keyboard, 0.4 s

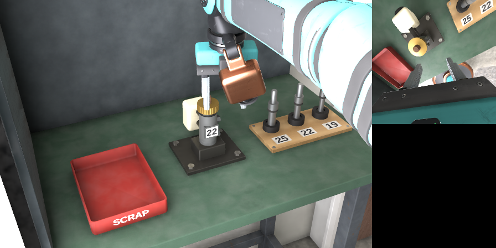R 63 467 757, 0 100 0, 100 0 4, 62. Camera 1453, -2 56 83, 100 3 0

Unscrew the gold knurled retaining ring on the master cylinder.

> a18 r11 w25 q1
